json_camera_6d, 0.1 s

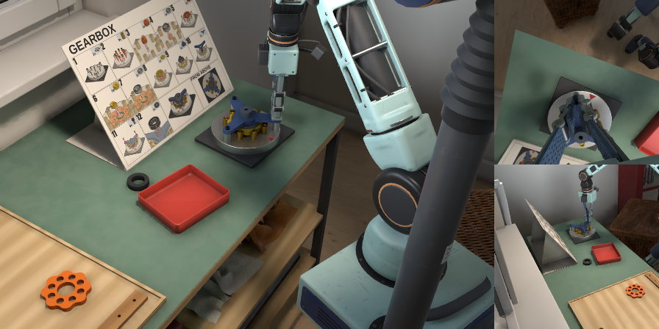R 69 -126 1445, -4 77 63, 4 63 -77, 8. Base. Camera 903, 4 -77 -63
{"arm": {"position": [0.069, -0.126, 1.445], "rotation": [0.998, 0.004, 0.059, 0.044, 0.632, -0.774], "gripper": 0.008}, "base": [0.000, 0.000, 0.000]}

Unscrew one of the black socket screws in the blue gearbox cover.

{"arm": {"position": [0.070, -0.126, 1.445], "rotation": [0.855, -0.301, 0.423, 0.518, 0.559, -0.648], "gripper": 0.000}, "base": [0.000, 0.000, 0.000]}
